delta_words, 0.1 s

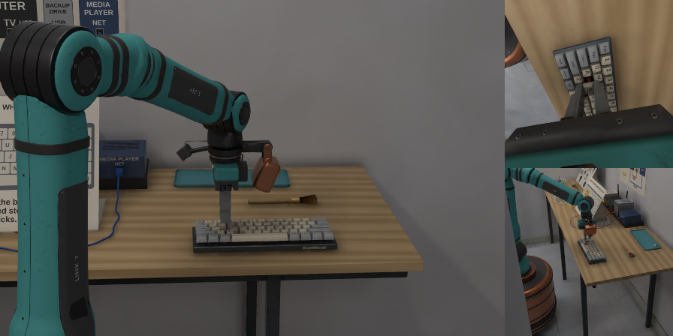R -48 662 1622, 0 100 0, -9 0 100, 17. Base. Camera 1486, 0 33 95, 100 -1 0

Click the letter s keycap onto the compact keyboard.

R down 17 close 6 B500500500
